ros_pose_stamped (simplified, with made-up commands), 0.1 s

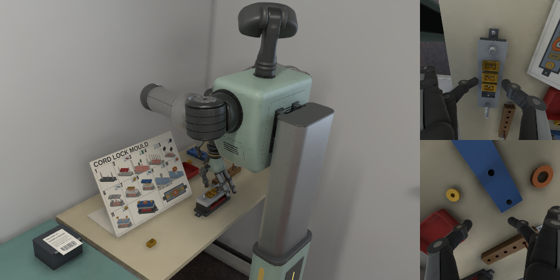R 550 -356 68, 0 -3 -100, -43 -90 3, 66, tips 0 -43 145, 23 101 131, 0 41 147, -23 102 130. L 303 -110 99, -3 0 -100, 99 10 -3, 41, tips 0 30 145, 23 -96 135, 0 -28 147, -23 -94 136. Base. Camera -600 1012 1018, 58 -69 -44, -74 -67 8
right_pose: {position: {x: 0.5501, y: -0.3556, z: 0.0677}, orientation: {x: 0.976, y: -0.218, z: 0.005, w: 0.015}}
right_gripper: {position: 0.0660}
right_thumb: {thumb_x: 0.0000, thumb_y: -0.0427, thumb_z: 0.1450}
right_index: {index_x: 0.0230, index_y: 0.1009, index_z: 0.1308}
right_middle: {middle_x: 0.0000, middle_y: 0.0410, middle_z: 0.1469}
right_ring: {ring_x: -0.0230, ring_y: 0.1019, ring_z: 0.1299}
left_pose: {position: {x: 0.3026, y: -0.1100, z: 0.0993}, orientation: {x: -0.671, y: -0.742, z: 0.011, w: 0.009}}
left_gripper: {position: 0.0411}
left_thumb: {thumb_x: 0.0000, thumb_y: 0.0303, thumb_z: 0.1450}
left_index: {index_x: 0.0230, index_y: -0.0956, index_z: 0.1352}
left_middle: {middle_x: 0.0000, middle_y: -0.0285, middle_z: 0.1467}
left_ring: {ring_x: -0.0230, ring_y: -0.0939, ring_z: 0.1358}
base: {forward: 0.0000, left: 0.0000, turn_left: 0.000}

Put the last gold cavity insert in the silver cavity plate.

right_pose: {position: {x: 0.5888, y: -0.3815, z: 0.0617}, orientation: {x: 0.996, y: -0.082, z: 0.007, w: 0.020}}
right_gripper: {position: 0.0664}
right_thumb: {thumb_x: 0.0000, thumb_y: -0.0426, thumb_z: 0.1450}
right_index: {index_x: 0.0230, index_y: 0.1032, index_z: 0.1285}
right_middle: {middle_x: 0.0000, middle_y: 0.0413, middle_z: 0.1470}
right_ring: {ring_x: -0.0230, ring_y: 0.1028, ring_z: 0.1294}
left_pose: {position: {x: 0.3018, y: -0.0942, z: 0.1126}, orientation: {x: -0.697, y: -0.717, z: 0.010, w: 0.010}}
left_gripper: {position: 0.0442}
left_thumb: {thumb_x: 0.0000, thumb_y: 0.0320, thumb_z: 0.1450}
left_index: {index_x: 0.0230, index_y: -0.1020, index_z: 0.1297}
left_middle: {middle_x: 0.0000, middle_y: -0.0303, middle_z: 0.1467}
left_ring: {ring_x: -0.0230, ring_y: -0.1012, ring_z: 0.1301}
base: {forward: -0.0001, left: -0.0001, turn_left: 0.000}
